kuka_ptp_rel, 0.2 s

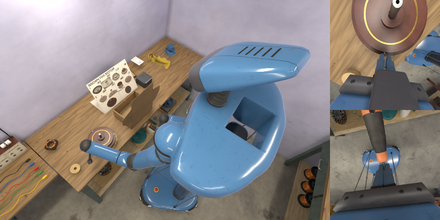R joints -30 -20 112 0 -93 -150, 280 -98 69, 0 0 -100, 0 -100 0, 5. L joints 18 19 71 14 -88 -78, 557 313 88, 12 -21 -97, -87 -50 0, 8. Torso joints 824. Base. Camera -8 502 1380, 25 -51 -83, -80 -58 11

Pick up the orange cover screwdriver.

R: PTP_REL {A1 0.00, A2 -0.08, A3 0.08, A4 0.00, A5 0.03, A6 0.00}
R: GRIP(0.0)
L: PTP_REL {A1 -0.11, A2 0.09, A3 -1.34, A4 0.00, A5 1.26, A6 -0.19}
L: GRIP(0.0)
